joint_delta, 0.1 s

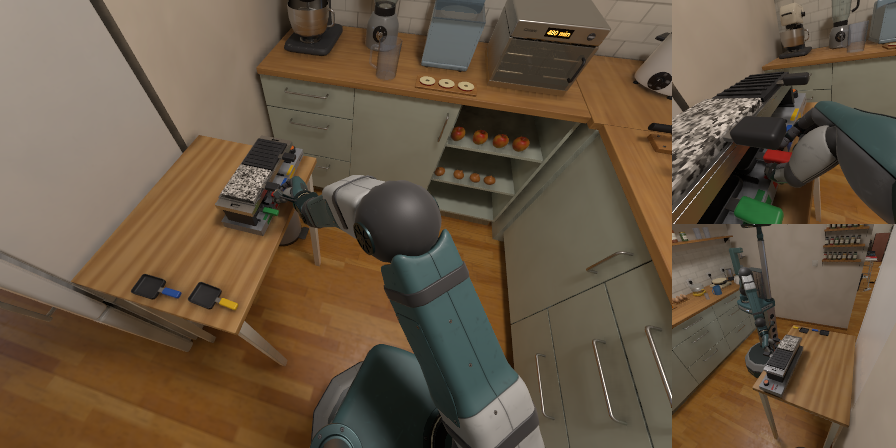R joints -63 49 95 -24 64, 360 658 54, -22 75 -62, 96 29 0, 17, tips 15 24 124, 15 69 126, 6 43 74. Torso joints 639. Base. Head 33 56. Camera 0 212 698, 47 30 -83, 54 -84 0

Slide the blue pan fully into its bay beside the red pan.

R507487524489499500t500500500i500500500m500500500 B500500500
